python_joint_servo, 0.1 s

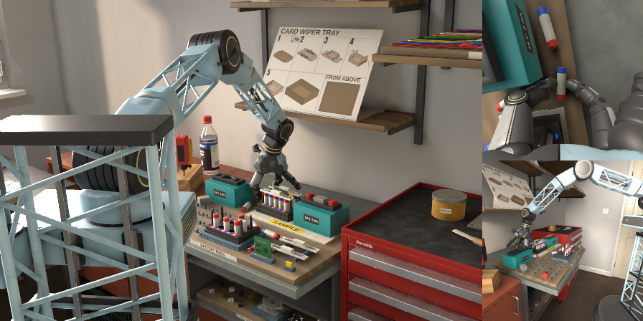R joints 12 68 -8 66 35 41 9, 935 -171 903, 23 21 -95, 66 -75 0, 14, tips 0 -22 177, 30 124 157, 0 15 179, -30 125 157. Torso joints 666. Base. Camera -934 -416 1633, 94 16 -31, 16 -99 -4
arm.servo_j([0.203, 1.192, -0.136, 1.144, 0.613, 0.719, 0.151])
arm.gripper.move(0.014)
arm.move_thumb(0.000, -0.022, 0.177)
arm.move_index(0.030, 0.124, 0.157)
arm.move_middle(0.000, 0.015, 0.179)
arm.move_ring(-0.030, 0.125, 0.157)
torso.move(0.666)
base.move(0.000, 0.000, 0.000)

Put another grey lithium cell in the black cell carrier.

arm.servo_j([0.203, 1.195, -0.137, 1.145, 0.613, 0.711, 0.150])
arm.gripper.move(0.000)
arm.move_thumb(0.000, -0.008, 0.171)
arm.move_index(0.030, 0.118, 0.162)
arm.move_middle(0.000, -0.002, 0.170)
arm.move_ring(-0.030, 0.117, 0.163)
